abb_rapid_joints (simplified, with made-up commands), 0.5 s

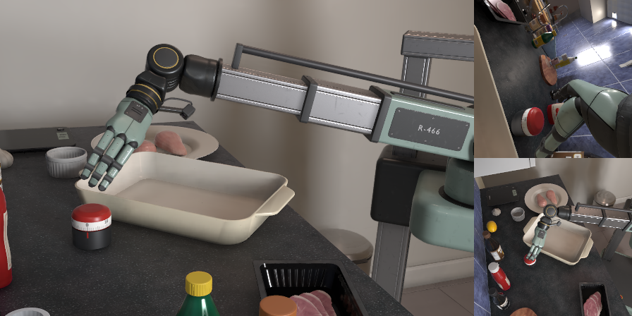R joints 64 101 124 150 45 -72 -100, 494 -626 122, 31 -42 -85, 91 40 14, 96, tips 15 -12 123, 21 106 124, 4 106 125, -13 107 122. Torso joints 643. Camera 1345 -78 492, -89 -32 -32, -35 93 4
MoveAbsJ [64.4,100.6,123.5,149.7,45.2,-71.8,-99.7], v10, fine, tool0;
g_MoveTo 96.0;
Set_thumb [15.0,-12.0,123.1];
Set_index [21.1,105.6,124.2];
Set_middle [4.0,106.3,125.3];
Set_ring [-12.5,106.7,121.6];
Set_torso [642.6];

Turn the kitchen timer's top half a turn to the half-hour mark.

MoveAbsJ [62.7,100.5,155.7,181.6,39.2,-83.1,-87.7], v300, fine, tool0;
g_MoveTo 82.6;
Set_thumb [15.1,-1.9,124.4];
Set_index [21.0,96.0,125.5];
Set_middle [3.5,97.4,125.3];
Set_ring [-12.5,96.3,121.7];
